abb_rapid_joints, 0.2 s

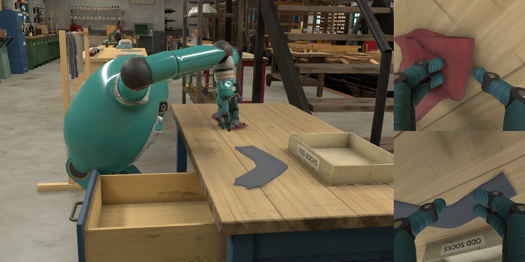R joints 113 105 -61 121 -77 94 145, 450 -353 930, 16 -5 -98, 18 98 -2, 36, tips 0 -27 146, 12 26 147, -12 26 147. L joints 133 46 -85 115 -82 90 -28, 425 36 841, 11 15 -98, -56 -81 -19, 39, tips 0 28 145, 12 -28 146, -12 -28 147. Torso joints 320. Base. Camera 484 -1645 1240, -11 96 -25, 99 12 2
T_ROB_R: MoveAbsJ [113.3,104.9,-61.2,120.5,-77.0,93.8,145.1], vmax, fine, tool0;
T_ROB_R: g_MoveTo 36.4;
T_ROB_R: Set_thumb [0.0,-27.2,145.6];
T_ROB_R: Set_index [11.5,26.3,146.6];
T_ROB_R: Set_middle [-11.5,26.4,146.7];
T_ROB_L: MoveAbsJ [132.9,45.9,-84.6,115.2,-82.0,90.5,-27.8], vmax, fine, tool0;
T_ROB_L: g_MoveTo 38.9;
T_ROB_L: Set_thumb [0.0,27.7,144.7];
T_ROB_L: Set_index [11.5,-28.3,146.4];
T_ROB_L: Set_middle [-11.5,-28.2,146.6];
Set_torso [320.1];
Set_base [0.0,0.0,0.0];

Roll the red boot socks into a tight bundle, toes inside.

T_ROB_R: MoveAbsJ [113.3,104.8,-61.2,120.4,-77.0,93.8,145.1], vmax, fine, tool0;
T_ROB_R: g_MoveTo 36.9;
T_ROB_R: Set_thumb [0.0,-27.5,145.4];
T_ROB_R: Set_index [11.5,26.3,146.5];
T_ROB_R: Set_middle [-11.5,26.3,146.6];
T_ROB_L: MoveAbsJ [132.7,45.5,-85.0,114.8,-82.2,90.7,-27.9], vmax, fine, tool0;
T_ROB_L: g_MoveTo 40.2;
T_ROB_L: Set_thumb [0.0,28.9,145.4];
T_ROB_L: Set_index [11.5,-28.5,146.1];
T_ROB_L: Set_middle [-11.5,-28.4,146.3];
Set_base [0.0,0.1,0.0];
